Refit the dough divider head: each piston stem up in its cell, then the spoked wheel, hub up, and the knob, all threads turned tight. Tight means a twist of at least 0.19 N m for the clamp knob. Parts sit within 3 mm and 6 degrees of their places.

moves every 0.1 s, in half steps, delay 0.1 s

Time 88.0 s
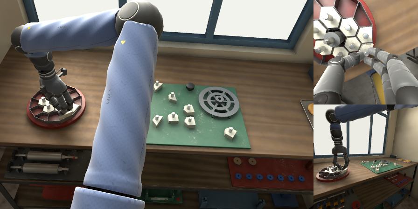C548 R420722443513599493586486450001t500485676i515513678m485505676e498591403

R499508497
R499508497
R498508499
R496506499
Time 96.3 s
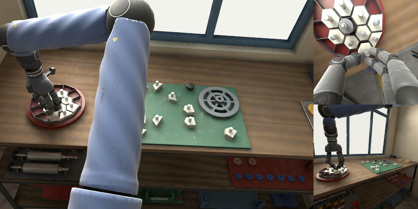C548 R408717440509599494584489447000t500488676i515516679m485506676e492589403

R497502501499498497500
R497506503496496494500
R497508503t500506498i500490496
R496508501499498497500
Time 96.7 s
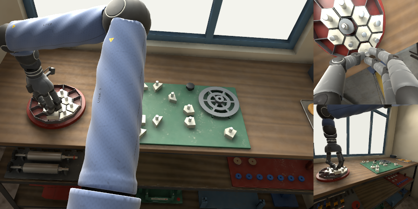C548 R408719441512599492585486449000t500488676i515516679m485506676e489590403

R498508499
R499508497
R499510497
R499510497
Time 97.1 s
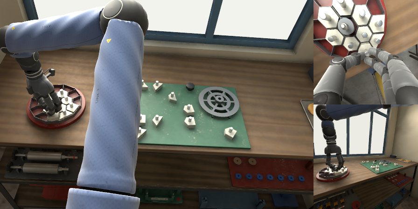C548 R408721441512599492585486449000t500488677i515515678m485506676e488591404

R498510499
R498510499
R499508497
R499506497
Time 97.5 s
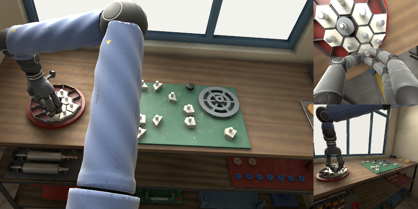C548 R408724441512599492585486449000t500488677i515515678m485506676e488593404

R499504497
hold
hold
R498498499t500505498i500492497
R498496499t500502499i500496499
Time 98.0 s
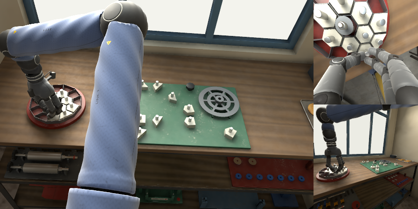C548 R408724441512599492585486449000t500488677i515515678m485506676e488593405

R498494499t500499500i500501500m500501500
R498490499t500498500i500502500m500502500
R501470498t500497500i500503500m500504500
R508452496t500496499i500504499m500505500
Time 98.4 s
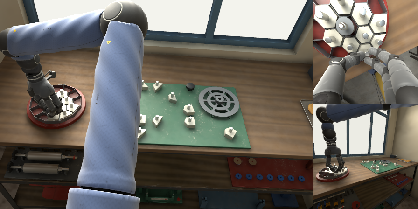C548 R408722441512599492585486449005t500485677i515517679m485507676e489592404

R546450487500496500500t500489499i500509499m500513501e543462482
R588464480500492500500t500490500i500507500m500514502e581464478
R619480477500490500500i500504500m500512502e607472473
R627490476500488500500m500507501e612482471
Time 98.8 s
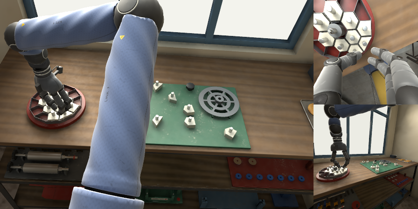C548 R424714438512599494587487453025t500475676i515525678m485521677e504584399

R627496476500488500500e613486467
R626496475500488500500e611488462
R626496475500486500500e608490457
R626496475500486500500e607494454
